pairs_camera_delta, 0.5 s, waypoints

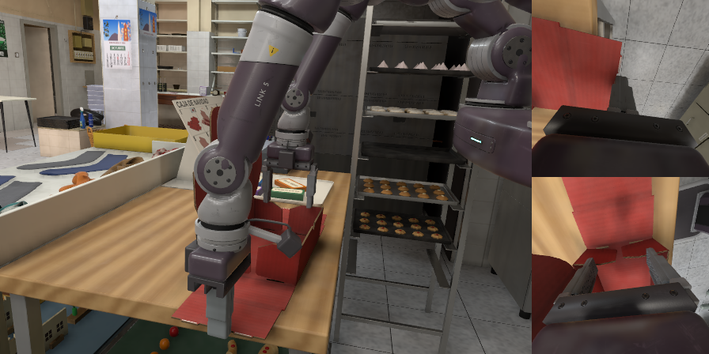R 50 48 886, -4 97 25, 96 11 -26, 87. L -63 203 542, -6 97 24, -30 21 -93, 0. Base. Camera 347, 4 -97 -25

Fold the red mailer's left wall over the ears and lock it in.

R: position x=+3 y=+15 z=+4 rotation rx=-0.3 ry=+0.1 rz=-0.2 grip=+1 | L: position x=+7 y=-44 z=+8 rotation rx=+0.2 ry=+0.0 rz=-0.2 | base forward=+0 left=+0 turn_left=+0.0
